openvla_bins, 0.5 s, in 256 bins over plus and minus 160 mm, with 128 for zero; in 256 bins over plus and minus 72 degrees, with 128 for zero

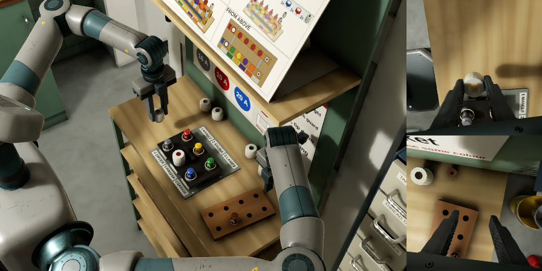R 204 169 1302, 8 60 80, 55 64 -54, 56. L -145 -71 1502, 1 64 77, 79 -47 39, 37. Base. Camera 1202, -1 -64 -77

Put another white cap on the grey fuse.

128 128 128 128 128 128 112 134 130 101 127 63 50 54 128 128 128
